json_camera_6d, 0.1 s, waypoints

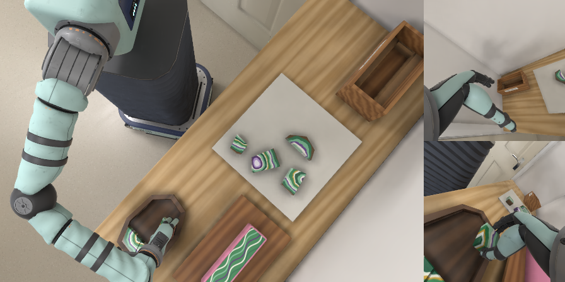R -132 257 947, 1 14 99, 59 -80 11, 41, tips 13 12 105, 17 66 105, 3 66 105. L 215 -320 592, 0 14 99, -98 -21 3, 81, tips 13 10 103, 18 -89 104, 3 -90 105. Base. Camera 1041, -1 -14 -99
{"right": {"position": [-0.132, 0.257, 0.947], "rotation": [-0.808, -0.582, 0.092, 0.589, -0.801, 0.106], "gripper": 0.041, "thumb": [0.013, 0.012, 0.105], "index": [0.017, 0.066, 0.105], "middle": [0.003, 0.066, 0.105]}, "left": {"position": [0.215, -0.320, 0.592], "rotation": [-0.209, 0.969, -0.136, -0.978, -0.206, 0.034], "gripper": 0.081, "thumb": [0.013, 0.010, 0.103], "index": [0.018, -0.089, 0.104], "middle": [0.003, -0.090, 0.105]}, "base": [0.000, 0.000, 0.000]}

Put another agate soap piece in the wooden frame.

{"right": {"position": [-0.132, 0.259, 0.962], "rotation": [-0.808, -0.582, 0.093, 0.589, -0.801, 0.106], "gripper": 0.026, "thumb": [0.014, 0.026, 0.102], "index": [0.017, 0.056, 0.104], "middle": [0.003, 0.060, 0.104]}, "left": {"position": [0.215, -0.320, 0.592], "rotation": [-0.209, 0.968, -0.136, -0.978, -0.206, 0.037], "gripper": 0.081, "thumb": [0.013, 0.010, 0.103], "index": [0.018, -0.089, 0.104], "middle": [0.003, -0.090, 0.105]}, "base": [0.000, 0.000, 0.000]}
